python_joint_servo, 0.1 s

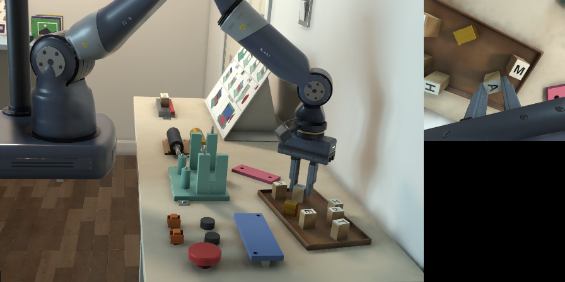R joints 21 58 67 0 55 109, 573 -197 34, 0 0 -100, -76 65 0, 25. Torso joints 484. Base. Camera 178 -1232 490, 17 93 -32, 98 -16 7
arm.servo_j([0.368, 1.014, 1.175, 0.003, 0.954, 1.909])
arm.gripper.move(0.025)
torso.move(0.484)
base.move(0.000, 0.000, 0.000)

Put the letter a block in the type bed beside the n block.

arm.servo_j([0.368, 0.994, 1.176, 0.003, 0.974, 1.908])
arm.gripper.move(0.000)
